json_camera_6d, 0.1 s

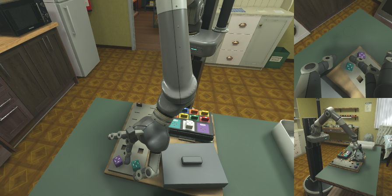R -43 213 456, -46 85 26, -56 -50 66, 36, tips 0 -30 175, 30 125 157, 0 29 178, -30 124 157. Base. Camera 580, -1 -74 -68
{"arm": {"position": [-0.043, 0.213, 0.456], "rotation": [-0.691, -0.160, -0.705, -0.559, -0.500, 0.661], "gripper": 0.036, "thumb": [0.000, -0.030, 0.175], "index": [0.030, 0.125, 0.157], "middle": [0.000, 0.029, 0.178], "ring": [-0.030, 0.124, 0.157]}, "base": [0.000, 0.000, 0.000]}

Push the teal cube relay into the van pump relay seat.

{"arm": {"position": [-0.037, 0.204, 0.472], "rotation": [-0.745, -0.196, -0.638, -0.439, -0.577, 0.689], "gripper": 0.037, "thumb": [0.000, -0.031, 0.175], "index": [0.030, 0.125, 0.157], "middle": [0.000, 0.029, 0.178], "ring": [-0.030, 0.124, 0.157]}, "base": [0.000, 0.000, 0.000]}
